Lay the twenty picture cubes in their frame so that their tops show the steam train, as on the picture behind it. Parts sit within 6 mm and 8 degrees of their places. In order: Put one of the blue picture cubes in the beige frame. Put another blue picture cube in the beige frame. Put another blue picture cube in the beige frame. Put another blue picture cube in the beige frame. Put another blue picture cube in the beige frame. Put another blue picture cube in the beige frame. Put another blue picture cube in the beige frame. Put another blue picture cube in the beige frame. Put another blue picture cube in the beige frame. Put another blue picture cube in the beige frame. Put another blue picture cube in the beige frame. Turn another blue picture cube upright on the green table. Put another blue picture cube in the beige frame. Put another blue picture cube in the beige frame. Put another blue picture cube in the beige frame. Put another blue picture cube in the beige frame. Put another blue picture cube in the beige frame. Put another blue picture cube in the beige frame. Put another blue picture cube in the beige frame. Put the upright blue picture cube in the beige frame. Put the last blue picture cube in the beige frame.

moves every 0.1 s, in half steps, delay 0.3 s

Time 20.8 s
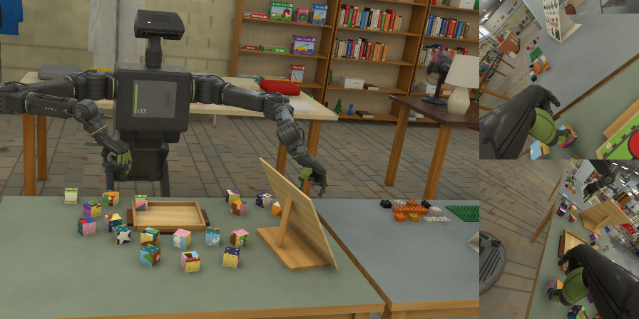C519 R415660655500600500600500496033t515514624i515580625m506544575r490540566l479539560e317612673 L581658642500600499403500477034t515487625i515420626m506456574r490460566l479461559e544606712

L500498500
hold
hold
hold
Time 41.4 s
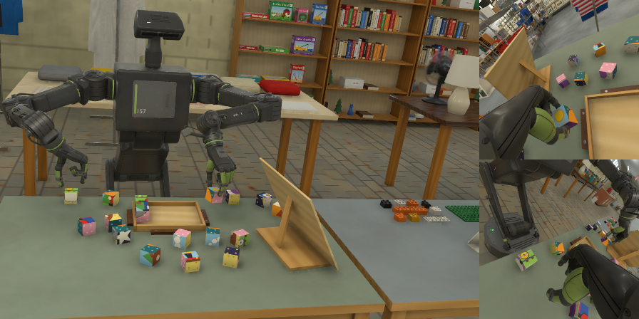C519 R389660621500600500577500564034t515513624i515580625m507543575r490541566l479539559e331620663 L494659627495600496439500579023t514480624i515428625m506456571r491459563l479460557e536605703

L405498448502528494500
L403498448502528494500
L407500450502526494500
L413504454500524496500
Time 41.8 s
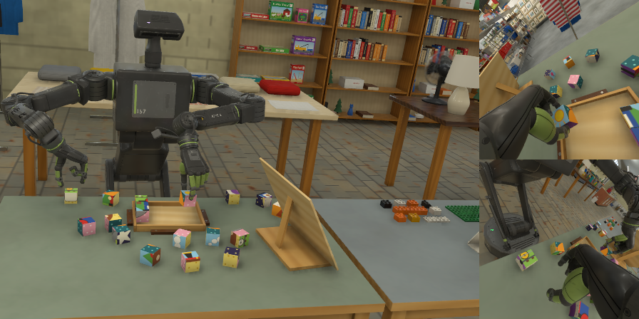C519 R388660621500600500577500564034t515513624i515580625m507543575r490541566l479539559e330619663 L473659615499600499457500590023t514480624i515428625m506456571r491459563l479460557e519604690

L425506460500522496500e421504472
L445506471500516496500
L464502481498510498500e458514491
L482502492e480522498
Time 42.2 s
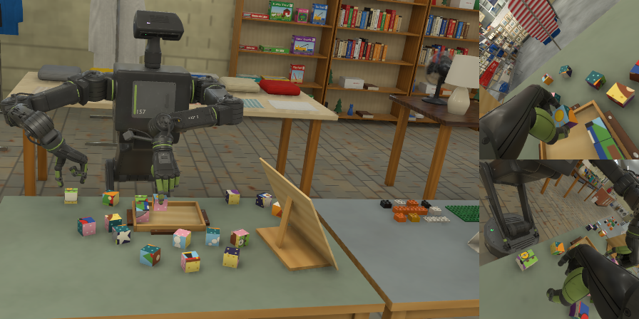C519 R388660621500600500577500564034t515513624i515580625m507543575r490541566l479539559e330619663 L454660605504600502474499597023t514480624i515428625m506456571r491459563l479460557e501606683

L496500500498502500500e488516496
L502496502e498506500
hold
hold
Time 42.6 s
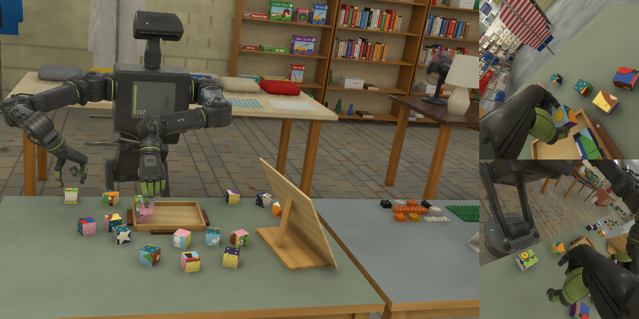C519 R388660621500600500577500564034t515513624i515580625m507543575r490541566l479539559e330619663 L449661602505600501479500598023t514480624i515428625m506456571r491459563l479460557e495609682

hold
L502498502
hold
hold
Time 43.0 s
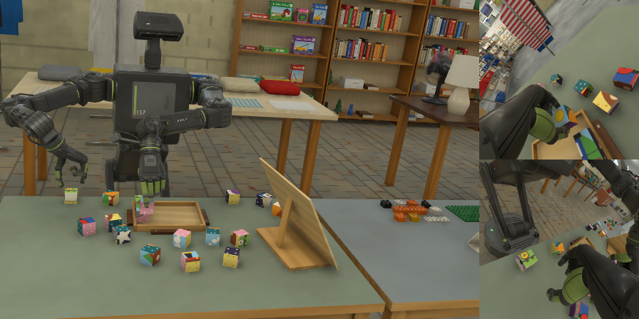C519 R388660621500600500577500564034t515513624i515580625m507543575r490541566l479539559e330619663 L449661602505600500479501598023t514480624i515428625m506456571r491459563l479460557e495609682

hold
R502498504 L502498504
R504498504
L504498504
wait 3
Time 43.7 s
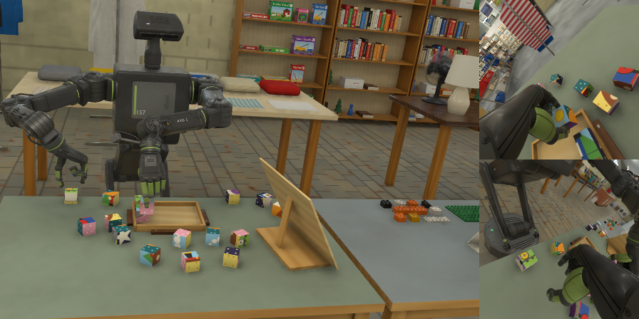C519 R389660621500600500577500564034t515513624i515580625m507543575r490541566l479539559e330619663 L449661602505600500479501598023t514480624i515428625m506456571r491459563l479460557e495609682

L500502498516500502500i501504500m500500499r499500499l500500499
L500510494530500507500m500500498
L498520498526500507500t501495499i501505499
L500526502514500504500r500500499
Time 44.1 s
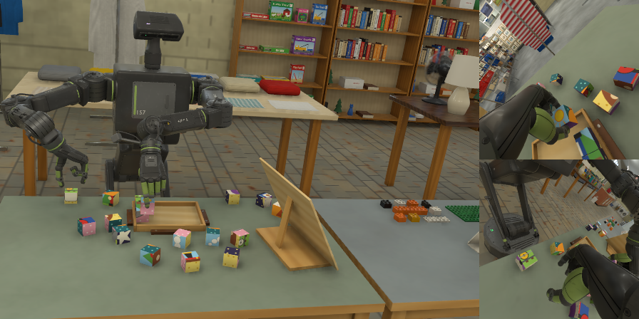C519 R389660621500600500577500564034t515513624i515580625m507543575r490541566l479539559e330619663 L449661602504600505479496598023t514480624i515428625m506456570r490459562l479460556e493609681

L496522508l501500499
L494518510
L494514508
L494512504
